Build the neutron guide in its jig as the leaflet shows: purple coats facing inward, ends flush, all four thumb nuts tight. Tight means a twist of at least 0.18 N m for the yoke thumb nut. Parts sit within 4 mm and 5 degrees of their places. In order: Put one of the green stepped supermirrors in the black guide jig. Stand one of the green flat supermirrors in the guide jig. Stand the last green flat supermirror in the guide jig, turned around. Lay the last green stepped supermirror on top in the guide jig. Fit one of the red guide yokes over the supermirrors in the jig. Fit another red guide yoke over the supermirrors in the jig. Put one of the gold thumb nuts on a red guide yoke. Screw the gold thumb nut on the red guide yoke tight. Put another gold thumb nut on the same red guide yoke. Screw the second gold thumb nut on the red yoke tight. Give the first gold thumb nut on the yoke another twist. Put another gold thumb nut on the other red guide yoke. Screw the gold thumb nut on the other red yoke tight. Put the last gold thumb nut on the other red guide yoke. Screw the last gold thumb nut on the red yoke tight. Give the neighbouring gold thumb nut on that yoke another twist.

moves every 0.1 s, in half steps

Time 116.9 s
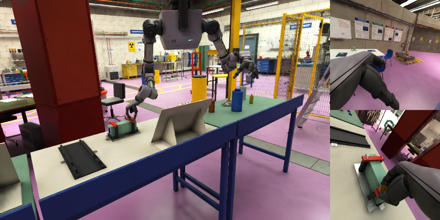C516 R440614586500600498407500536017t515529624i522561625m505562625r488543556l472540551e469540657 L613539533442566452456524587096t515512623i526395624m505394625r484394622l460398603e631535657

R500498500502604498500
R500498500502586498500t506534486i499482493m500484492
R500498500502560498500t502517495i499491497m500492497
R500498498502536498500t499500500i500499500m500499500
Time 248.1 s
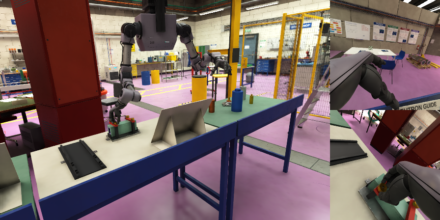C516 R415614567500600500411500546022t515529624i522568625m505563625r488543556l472540550e426547632 L592539581457566439435524572096t515512623i526395624m505394625r484394622l460398603e577535705

R500500502500412500500t500492500i501507500m500508500r500498504l500498504
R500502502500392500500i501507500m500508500r500497506l500499504
R498502504500382500500t500497500i500503500m500504500r500498507l500499504
R496500502498382500500i500499500r500499506l500499505
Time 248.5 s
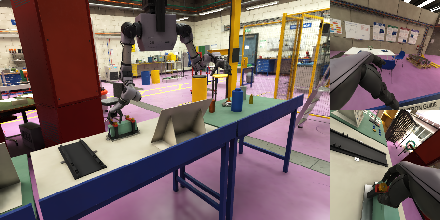C516 R415614567500600501404500474036t515522624i523575625m505571625r489540563l473539555e424545649 L592539581457566439435524572096t515512623i526395624m505394625r484394622l460398603e577535705

R496498500498382500500i500497500
R498498500498380500500i500497500r500500502l500499503
R498498502498382498500
R498500502498382498500l500500501
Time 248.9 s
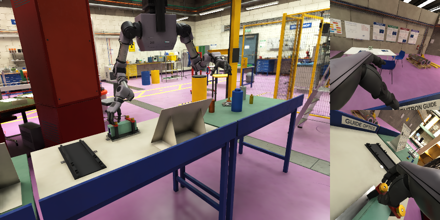C516 R414614567499600501454500411034t515523624i523571625m505571625r489540566l473538559e408536662 L592539581457566439435524572096t515512623i526395624m505394625r484394622l460398603e577535705

R496498500500382498500l500500501
R498498498500386498500
R498498498500402498500
R498498498500414498500
